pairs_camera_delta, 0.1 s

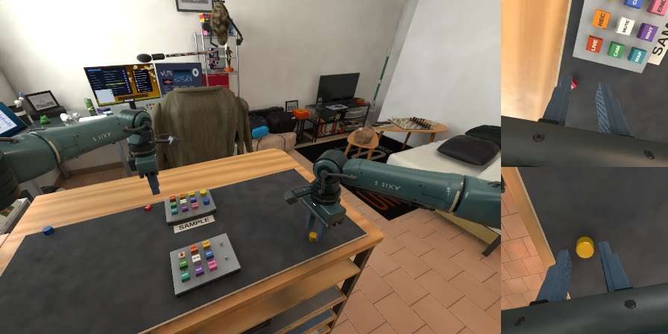R 177 175 561, 0 85 53, -39 -49 78, 34. L -295 62 634, 0 85 53, 41 49 -77, 30. Base. Camera 491, 0 -85 -53

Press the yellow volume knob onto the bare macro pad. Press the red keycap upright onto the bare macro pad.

R: position x=+0 y=+0 z=+0 rotation rx=+0.1 ry=+0.1 rz=+0.0 | L: position x=-25 y=+12 z=+6 rotation rx=+0.0 ry=+8.0 rz=+5.1
